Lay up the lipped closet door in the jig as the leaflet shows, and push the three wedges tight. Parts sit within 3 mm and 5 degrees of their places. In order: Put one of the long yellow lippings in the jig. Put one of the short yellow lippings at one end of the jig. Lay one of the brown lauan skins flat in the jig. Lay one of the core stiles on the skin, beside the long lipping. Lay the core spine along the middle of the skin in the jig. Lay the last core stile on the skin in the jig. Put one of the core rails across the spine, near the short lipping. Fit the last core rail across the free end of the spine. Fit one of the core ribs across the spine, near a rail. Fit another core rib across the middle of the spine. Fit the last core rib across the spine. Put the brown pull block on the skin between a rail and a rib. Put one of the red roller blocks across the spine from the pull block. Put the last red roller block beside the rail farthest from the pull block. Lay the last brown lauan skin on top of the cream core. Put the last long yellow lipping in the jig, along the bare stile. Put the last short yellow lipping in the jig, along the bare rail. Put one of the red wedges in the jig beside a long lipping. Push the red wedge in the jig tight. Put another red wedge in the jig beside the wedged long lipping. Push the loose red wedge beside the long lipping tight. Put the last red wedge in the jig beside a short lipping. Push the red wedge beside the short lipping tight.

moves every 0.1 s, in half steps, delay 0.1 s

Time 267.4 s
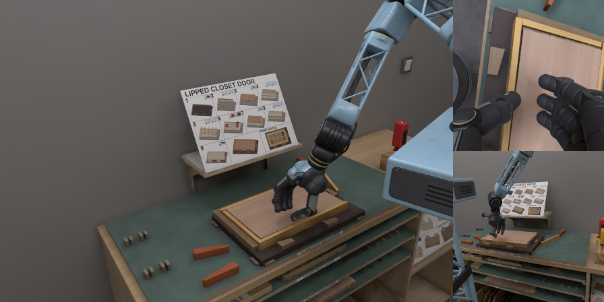C524 R543657500460591505442471576022t500477675i530522678m500522678r470524678e630503534

R499492521463484503500e447438481
R499494523465486503500t500497501i500501500m500501500
R499494523465486503500
R499494523463484503500e434488491
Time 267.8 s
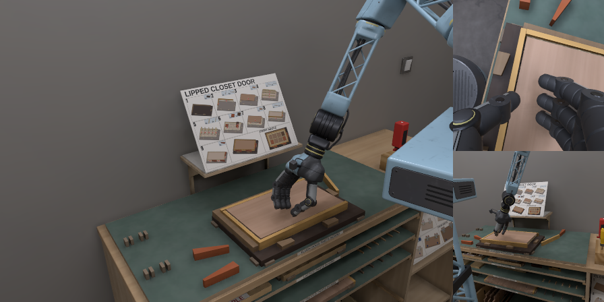C524 R543656504459589477434489575024t500476675i530522678m500522678r470523678e621491531

R501496523461482502500e457516503
R503498524460480501500e479542514
R505498525458480501500e483558520
R503498522462482500500
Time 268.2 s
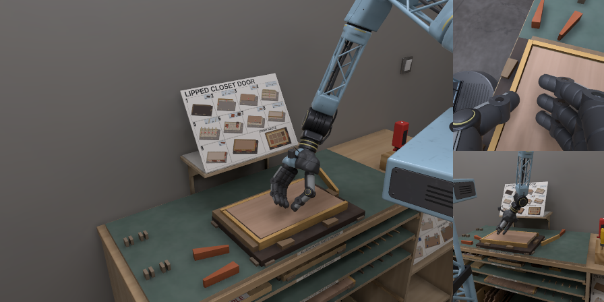C524 R544655508463577448425508566025t500475676i530523678m500523678r470523678e612493531

R500500513477490501500
hold
R501500498498500499500
hold
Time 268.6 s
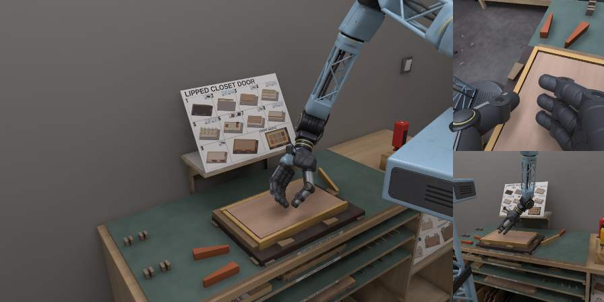C524 R544655510467569436421517559025t500475676i530523678m500523678r470523678e610501533

R501500503500498500500
R513496519504494499500
R525490538511490497500
R532488550516486495500
